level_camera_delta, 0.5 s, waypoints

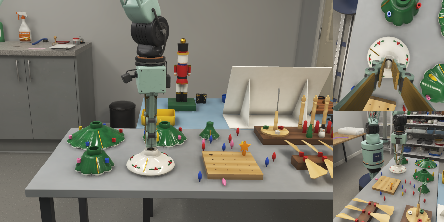R -46 414 1013, 0 100 0, -14 0 99, 21. Base. Camera 513, 0 30 95, 100 -1 0

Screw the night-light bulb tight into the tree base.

R500500500500585500496 B500500500
